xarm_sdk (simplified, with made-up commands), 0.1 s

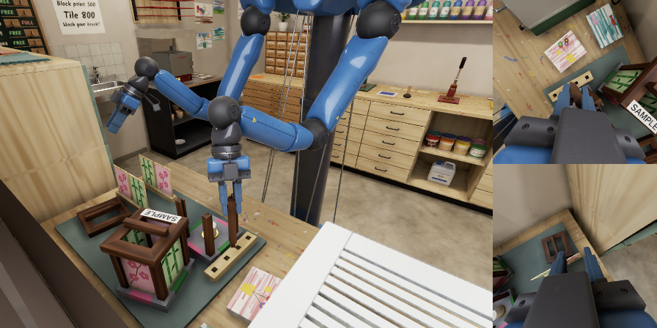R 608 -415 278, 60 -23 -77, -35 -94 0, 35. L 615 109 198, 23 26 -94, 77 -64 1, 21. Base. Camera 979 434 590, -69 -53 -49, -61 79 0
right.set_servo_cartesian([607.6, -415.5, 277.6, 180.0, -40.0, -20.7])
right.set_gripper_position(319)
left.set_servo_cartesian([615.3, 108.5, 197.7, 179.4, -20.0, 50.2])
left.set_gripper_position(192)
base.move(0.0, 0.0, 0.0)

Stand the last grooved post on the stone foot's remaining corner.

right.set_servo_cartesian([607.4, -415.5, 277.6, 180.0, -40.1, -20.7])
left.set_servo_cartesian([575.5, 110.4, 199.4, 179.9, -19.9, 35.1])
left.set_gripper_position(2)
